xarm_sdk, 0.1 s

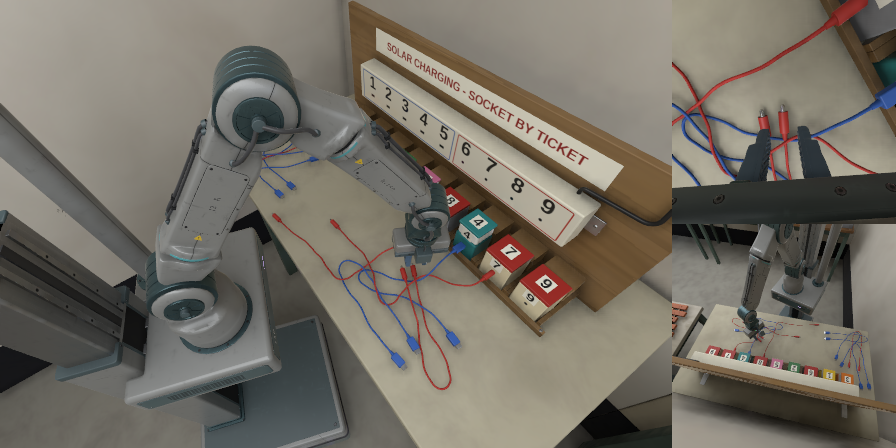R 527 4 64, 2 9 -100, 98 -20 0, 27. Base. Camera 314 -368 784, 7 60 -80, 96 -25 -10
arm.set_servo_cartesian([527.2, 4.3, 63.7, 179.9, -5.0, 78.3])
arm.set_gripper_position(210)
base.move(0.0, 0.0, 0.0)

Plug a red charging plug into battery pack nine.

arm.set_servo_cartesian([528.6, 6.9, 55.6, 179.9, -5.0, 78.3])
base.move(-0.1, 0.0, 0.0)
